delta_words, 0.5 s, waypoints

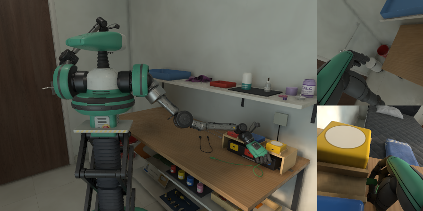R 575 600 1010, 36 92 14, 37 -1 -93, 2, tips 11 35 106, 18 59 109, 6 45 63, -10 43 56, -22 42 51. L -365 10 1588, 0 100 0, -2 0 -100, 96, tips 15 12 123, 21 -106 124, 4 -106 125, -13 -107 122, -28 -104 102. Base. Camera 636, 0 26 97, 100 1 0

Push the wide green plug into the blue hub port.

R left 6 up 1 near 4 tipnear 1 ccw 5 tipleft 1 close 2t507509494i503487492m500500499r500499499l500499500 L right 1 down 1 away 2 tipaway 0 B500500501
